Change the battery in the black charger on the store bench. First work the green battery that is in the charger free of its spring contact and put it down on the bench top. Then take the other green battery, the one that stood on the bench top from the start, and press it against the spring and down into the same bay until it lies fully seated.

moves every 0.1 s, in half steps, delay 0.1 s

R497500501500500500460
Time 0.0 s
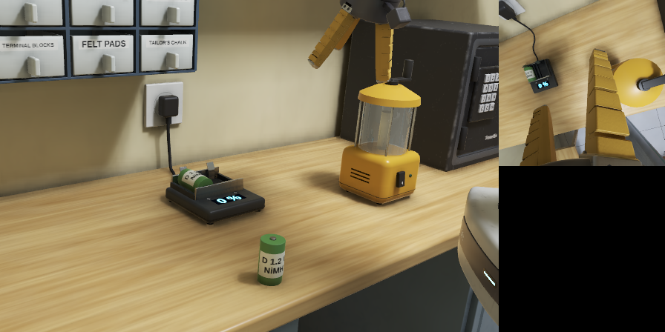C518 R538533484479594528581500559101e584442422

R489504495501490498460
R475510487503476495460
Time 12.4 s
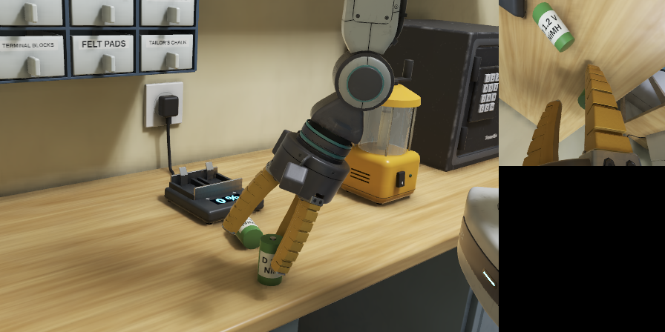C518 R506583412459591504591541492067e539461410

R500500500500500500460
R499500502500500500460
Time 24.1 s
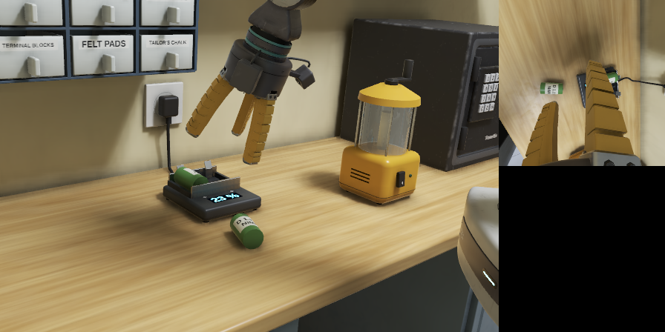C518 R492560450469594514435468569081e553454424

done
